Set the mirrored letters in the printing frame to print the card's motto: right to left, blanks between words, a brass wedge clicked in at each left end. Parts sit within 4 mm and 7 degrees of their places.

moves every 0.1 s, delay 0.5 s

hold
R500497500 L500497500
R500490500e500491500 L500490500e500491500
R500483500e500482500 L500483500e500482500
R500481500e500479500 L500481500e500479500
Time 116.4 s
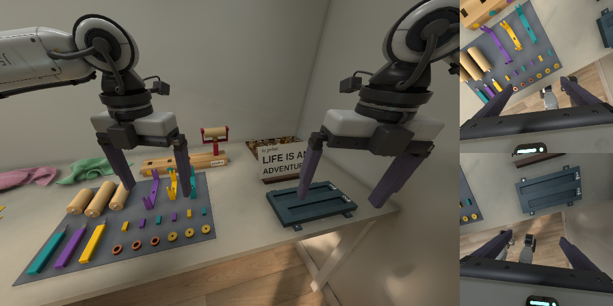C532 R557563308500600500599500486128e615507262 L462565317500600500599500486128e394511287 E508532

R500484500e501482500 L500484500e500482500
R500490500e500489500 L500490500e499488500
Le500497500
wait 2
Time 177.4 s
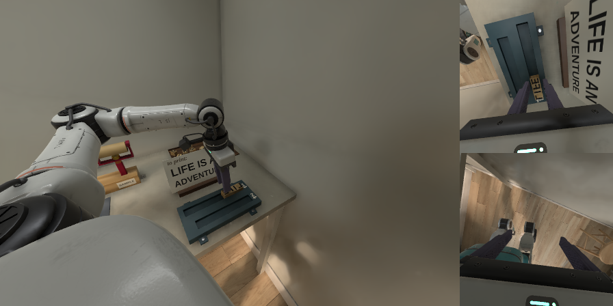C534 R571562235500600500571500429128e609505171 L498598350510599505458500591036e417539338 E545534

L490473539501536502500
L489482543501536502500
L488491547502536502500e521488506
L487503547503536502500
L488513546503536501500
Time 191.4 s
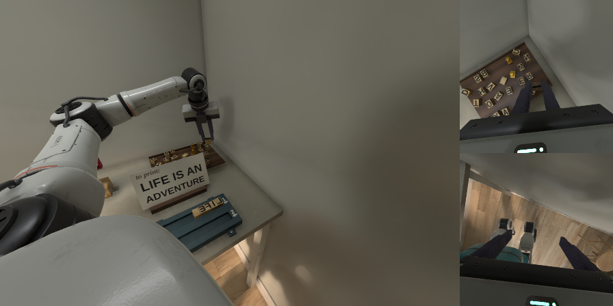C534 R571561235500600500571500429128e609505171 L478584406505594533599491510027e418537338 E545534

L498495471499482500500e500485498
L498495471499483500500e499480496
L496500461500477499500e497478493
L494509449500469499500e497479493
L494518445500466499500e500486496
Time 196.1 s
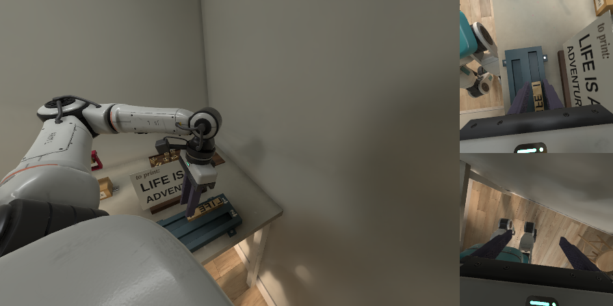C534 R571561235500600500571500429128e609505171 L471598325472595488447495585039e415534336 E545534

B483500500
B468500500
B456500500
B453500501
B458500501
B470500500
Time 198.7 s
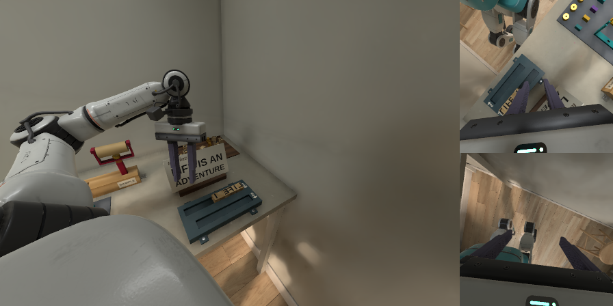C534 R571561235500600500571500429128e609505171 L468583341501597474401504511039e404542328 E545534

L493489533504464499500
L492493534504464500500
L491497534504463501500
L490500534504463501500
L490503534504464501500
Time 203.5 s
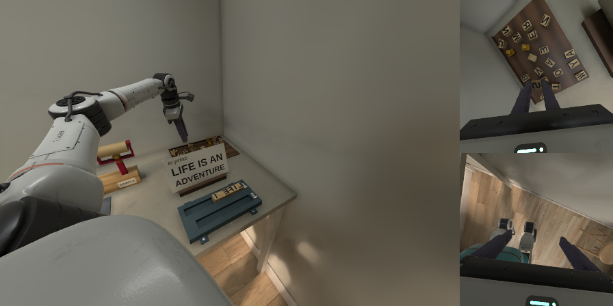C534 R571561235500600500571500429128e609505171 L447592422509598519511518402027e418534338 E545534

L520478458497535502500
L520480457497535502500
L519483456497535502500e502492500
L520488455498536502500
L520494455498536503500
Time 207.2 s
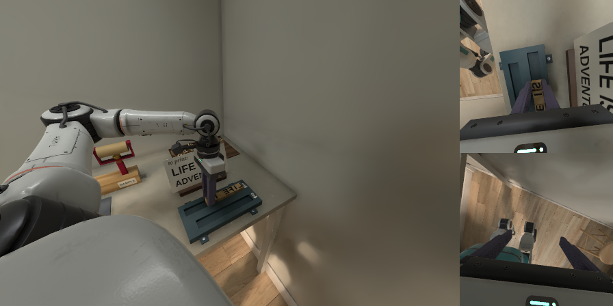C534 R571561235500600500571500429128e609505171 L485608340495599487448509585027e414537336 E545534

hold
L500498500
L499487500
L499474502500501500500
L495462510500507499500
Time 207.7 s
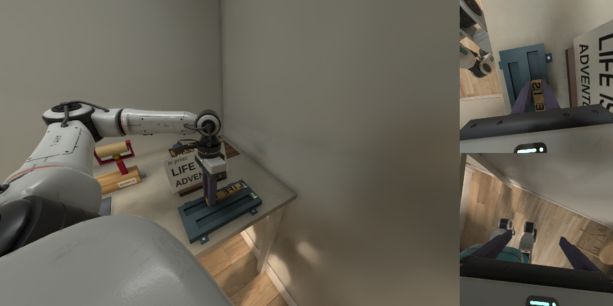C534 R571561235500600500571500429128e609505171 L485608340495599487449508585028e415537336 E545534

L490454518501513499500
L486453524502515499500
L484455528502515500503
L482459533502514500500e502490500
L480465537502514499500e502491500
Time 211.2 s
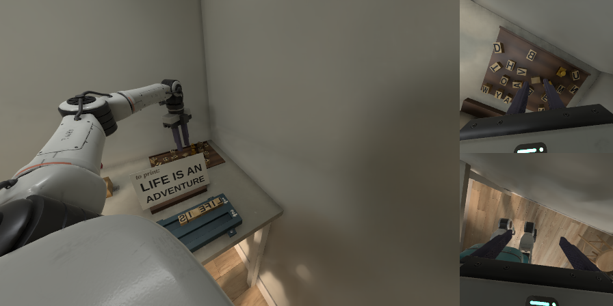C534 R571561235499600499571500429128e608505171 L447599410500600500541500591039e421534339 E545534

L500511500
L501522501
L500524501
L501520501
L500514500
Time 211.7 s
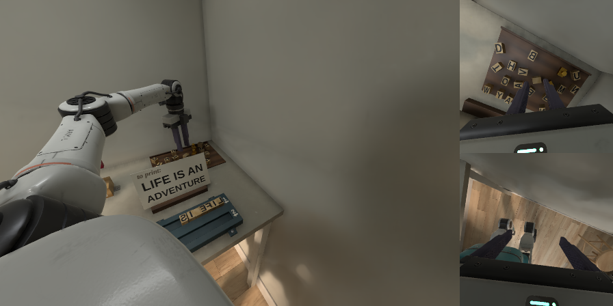C534 R571561235500600500571500429128e609505171 L447599410501600500541499591039e421534340 E545534

L500508500500500500461
hold
hold
hold
hold
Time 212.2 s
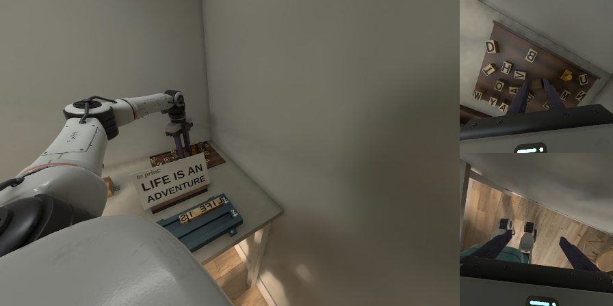C534 R571561235500600500571500429128e609505171 L447609411500600500541500591039e422536340 E545534

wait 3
L500488500
L500476500
L500474500
L500478500
L500487500
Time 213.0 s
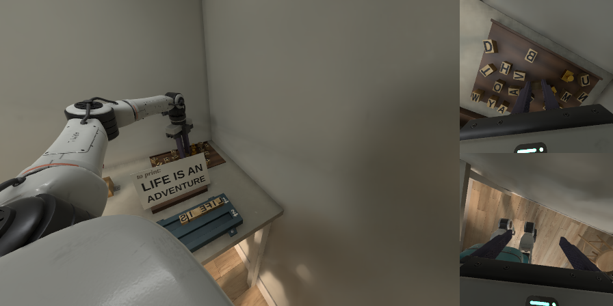C534 R571561235500600500571500429128e609505171 L447610411500600500541500591027e422537340 E545534

hold
L500500500
hold
B499500500
B491500500
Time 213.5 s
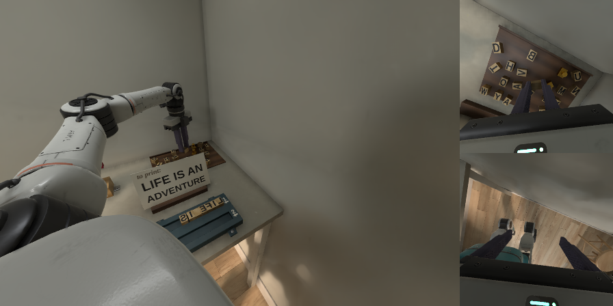C534 R571561235500600500571500429128e609505171 L447601411501600500541499591027e422535340 E545534

B477500500
B462500500
B451500499
B446500499
B447500499
B453500500
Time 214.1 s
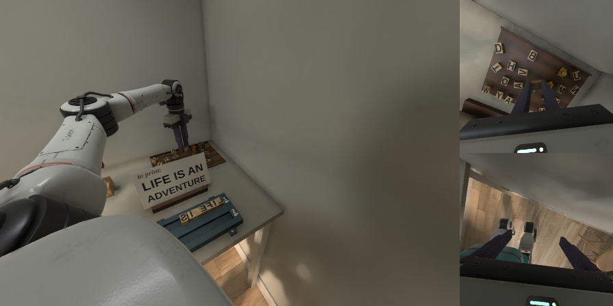C534 R571562235500600500571500429128e608505171 L447599411500600500541500591027e421534339 E545534

B464500500
B478500500
hold
hold
L506490493500496500500 B500500500
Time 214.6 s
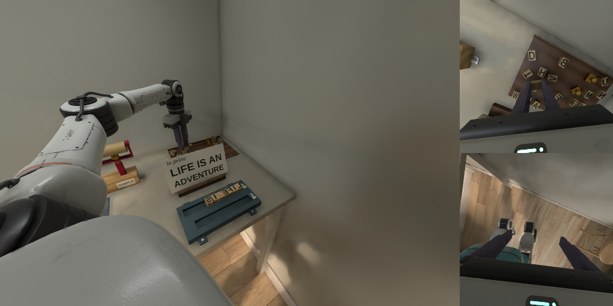C534 R571561235500600500571500429128e607505169 L447599411500600500541500591027e420534338 E545534

L510477484501492500500
L514465476502489499500
L520459470501486499500
L523458466500484499500
L523459464501484500500
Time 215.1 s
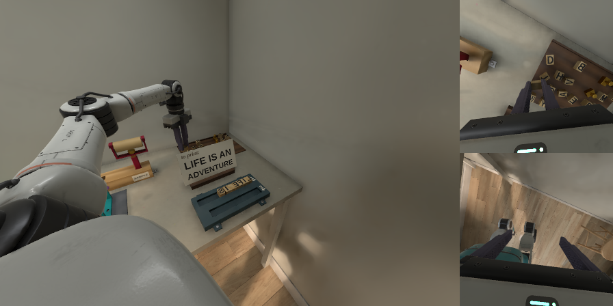C534 R571561235500600500571500429128e609505171 L447599411501600500541499591027e422534340 E545534

L526464461501484500500
L529471457500484499500
L530485454500484499500
L531499452500484500500
L531515454500484500500
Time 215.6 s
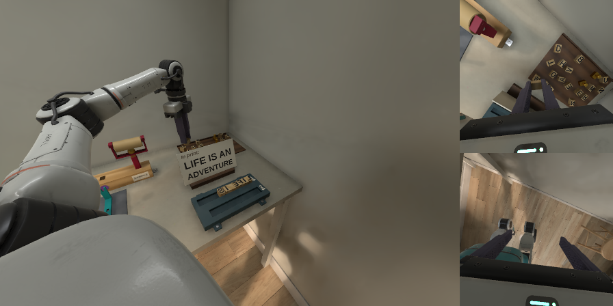C534 R571561235500600500571500429128e609505171 L455582399501600504522496598027e414534335 E545534

L529529457501485500500
L526539462501485500500e500501500
L523545466500484500500
L521547469500484499500
L519547472500485500500
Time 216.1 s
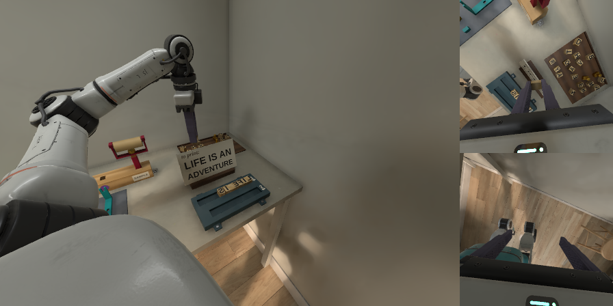C534 R571561235500600500571500429128e609505171 L472568373499600508488492599027e413533334 E545534

L514539479500489500500
L508528487500493499500
L503516494500496499500
hold
L501501500
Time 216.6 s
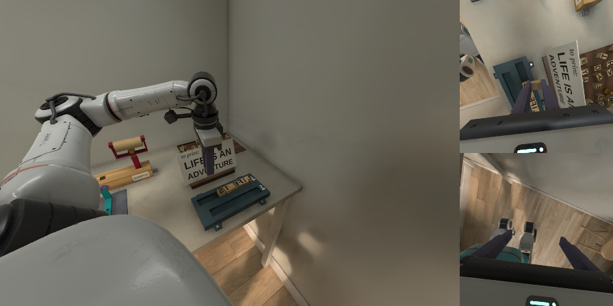C534 R571561235500600500571500429128e609505171 L485586355496599511462489592027e415534336 E545534

hold
hold
L498508501
L497515501
L499512498
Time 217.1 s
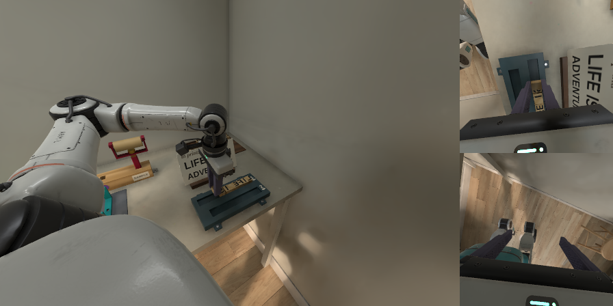C534 R571561235500600500571500429128e609505171 L490602347494599511448488584027e418534338 E545534

L502506496499500500500
L501505498495501497500
L500506500490501493500
L502505502492500495500
L505502504
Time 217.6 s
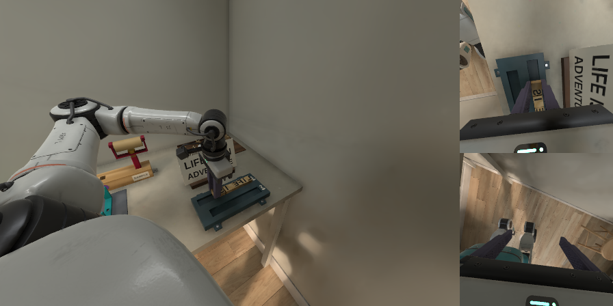C534 R571561235500600500571500429128e609505171 L489606347494599510448488584027e418535338 E545534

L504501503500500500500
hold
hold
L500500500500500500510
L500500500500500500509
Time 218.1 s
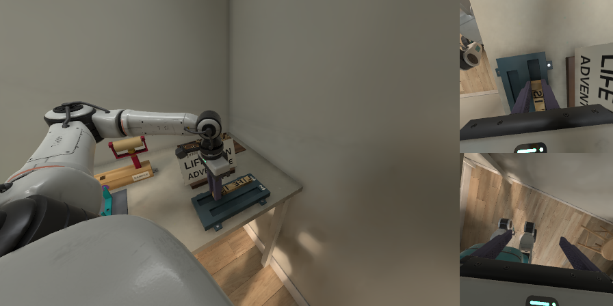C534 R571561235500600500571500429128e609505171 L490609347500600501448500585027e415537336 E545534

hold
hold
hold
hold
L500493500
L500480500
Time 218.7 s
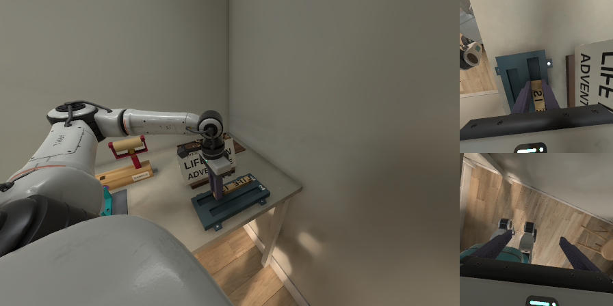C534 R571561235500600500571500429128e609505171 L491609348500600501448500585028e416537337 E545534

L498466507499501500500
L495456517498502501500e502488500
L493451526498503501503
L493451531498503501500
L491456535498503502500
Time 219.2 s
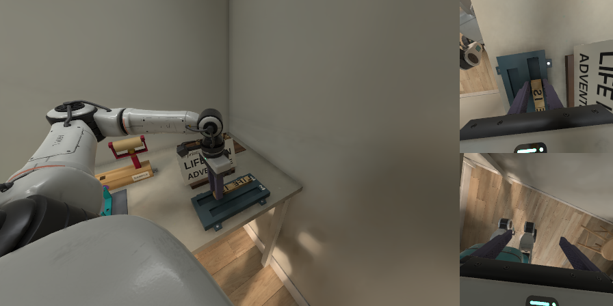C534 R571561235500600500571500429128e609505171 L491606347500600501448500585036e416537337 E545534

L490460540498503502500
L489467545499503502500
L488477550499503502500
L487489554499503502500e525486507
L486502556499503502500e529488508
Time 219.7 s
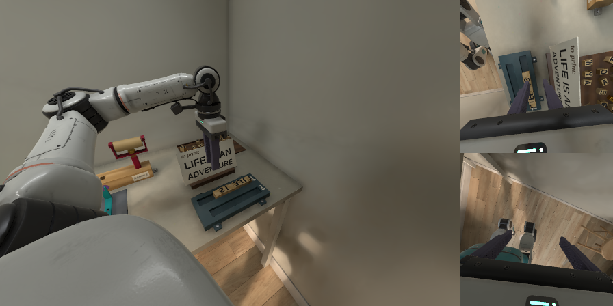C534 R571561235500600500571500429128e609505171 L487581360500600497452502588036e418531337 E545534

L487517552500503502500
L490535544500504502500
L492547534500504502500
L494554524500503502500
L495550516500502502500
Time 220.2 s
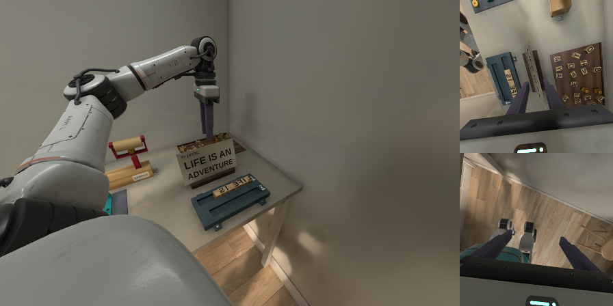C534 R571561235500600500571500429128e609505171 L481568387497600492457506590039e430524341 E545534

L497539509500502501500
L499524505
L500511502
L500503501
hold
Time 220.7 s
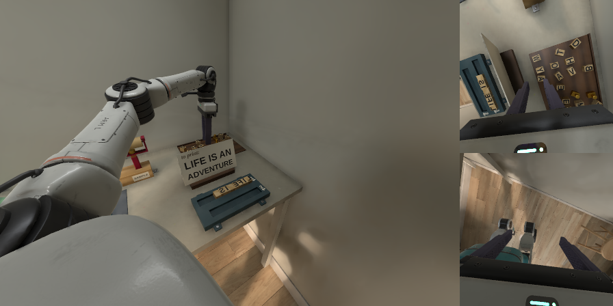C534 R571562235500600500571500429128e609505171 L476590405494599489462508592039e444528346 E545534

hold
hold
L500511500
L501522500
L501525501
L500520500
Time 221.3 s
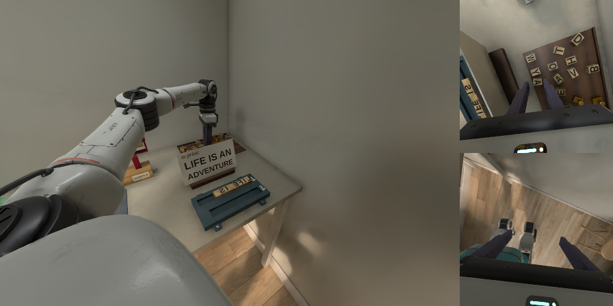C534 R571562235500600500571500429128e609505171 L476599407493599490464507593039e446533347 E545534

L500513500
L500508500501500500461
hold
hold
hold
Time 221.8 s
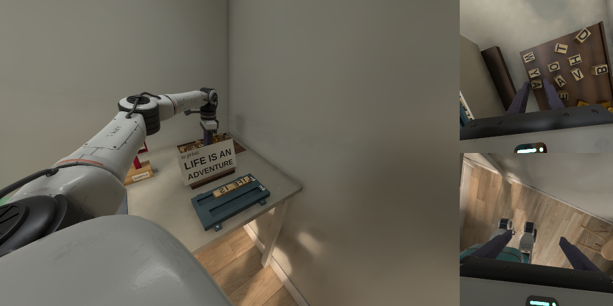C534 R571562235500600500571500429128e609505171 L476607407493599489464507593039e446536348 E545534

hold
hold
L500487500
L500473499
L501459496500499501500
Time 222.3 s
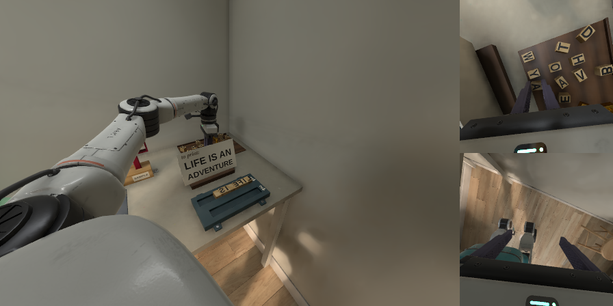C534 R571562235500600500571500429128e609505171 L476610407493599490464506593027e446537348 E545534

L501450492501498501500
L502446487502497501500e489476494
L502447482501497501500
L503450476501497501500
L504456470501497501500
L505468460501497502500
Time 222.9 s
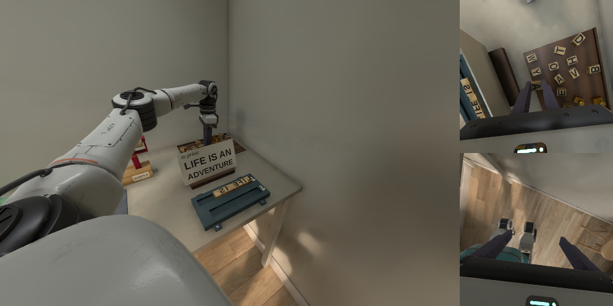C534 R571562235500600500571500429128e609505171 L476599407493599491463506593027e445533347 E545534

L507482452501497501500
L508500449501497501500
L508515449500497501500
L507527451500497501500
L507534455500497501500
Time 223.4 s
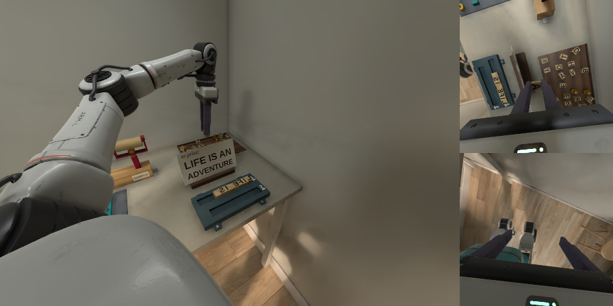C534 R571561235500600500571500429128e609505171 L478569393492600495457501590027e436522343 E545534

L507539458500497500500e486511495
L507542460500497500500
L506543463501498501500
L505542466501498501500
L504535476500498500500
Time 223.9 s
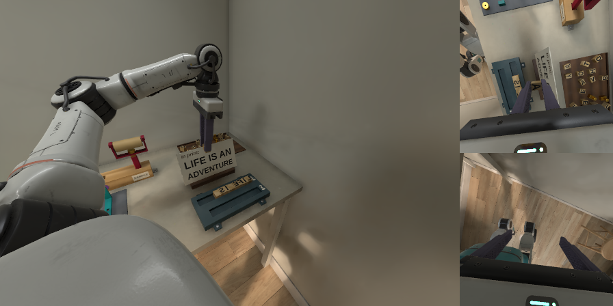C534 R571561235500600500571500429128e609505171 L482574366489599499453496588027e423527339 E545534

L502526487
L501514495
L500505499
hold
hold
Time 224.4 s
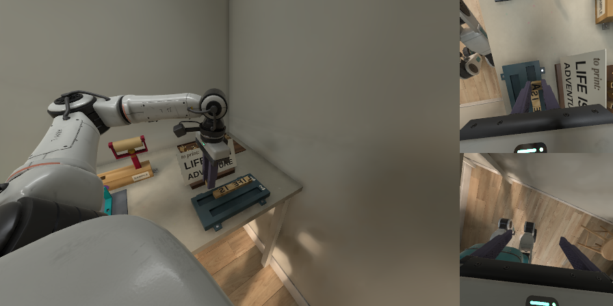C534 R571561235500600500571500429128e609505171 L485597346487599501449492585027e419532338 E545534

hold
L500509502
L500516503
L501512500
L502505497
L501504498495500497500
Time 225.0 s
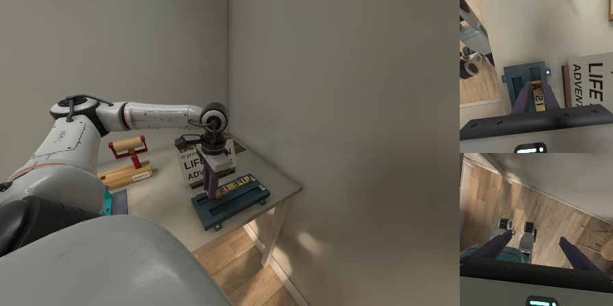C534 R571561235500600500571500429128e609505171 L485602344487599500448493585027e419534338 E545534

L500506501490500493500
L502505502492500494500
L503502503
L503501502
hold
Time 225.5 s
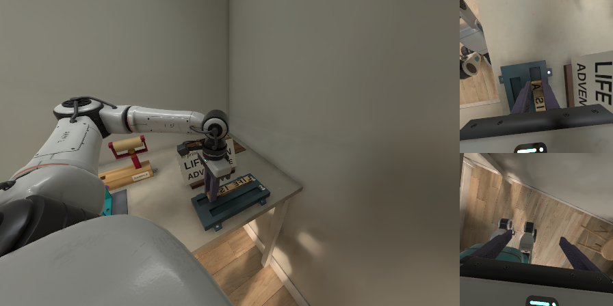C534 R571561235500600500571500429128e609505171 L486607344487599501448493585027e419535339 E545534

hold
L500501501500500500510
L500501501500500500509
hold
hold
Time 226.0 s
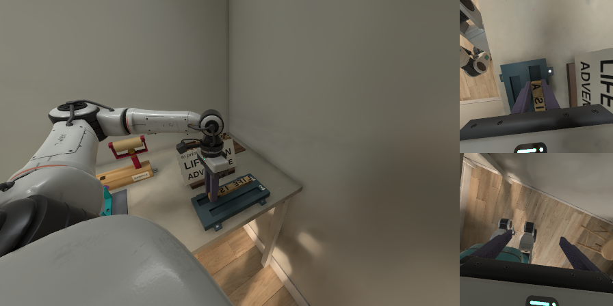C534 R571561235500600500571500429128e609505171 L486609345494599491448505585027e417537337 E545534

L500500500
hold
L500495500
L500482500
L501468505500498500500
L504458518502495498500e502489500
